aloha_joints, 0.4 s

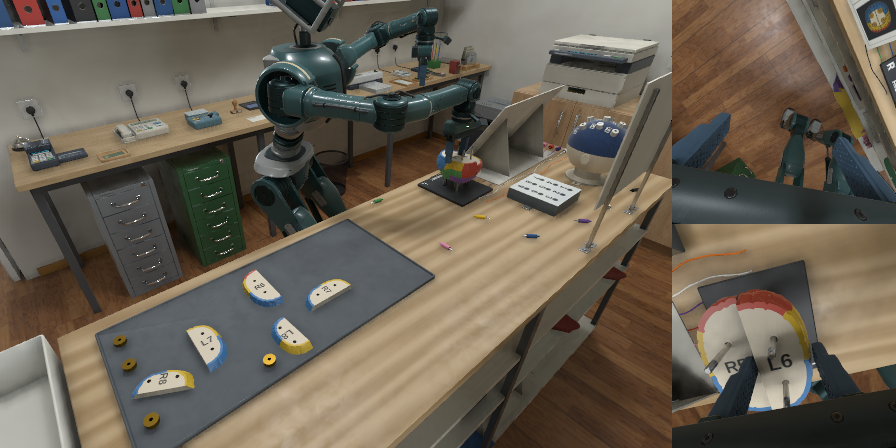R joints 87 8 -86 65 -94 94 91, 538 -21 129, -1 -2 -100, -56 -83 3, 59. L joints 123 72 -98 114 -71 106 -125, 368 331 284, 0 0 -100, 19 -98 0, 110. Torso joints 366. Base. Camera 531 -1229 642, -26 79 -56, 95 31 -2
[2.140, 1.251, -1.717, 1.989, -1.243, 1.855, -2.179, 1.00, 1.524, 0.147, -1.505, 1.137, -1.640, 1.632, 1.580, 0.53, 0.366, 0.000, 0.000, 0.000]

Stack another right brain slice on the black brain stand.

[2.141, 1.252, -1.717, 1.990, -1.243, 1.856, -2.179, 1.00, 1.540, 0.160, -1.496, 1.158, -1.628, 1.651, 1.589, 0.62, 0.366, 0.000, 0.000, 0.000]
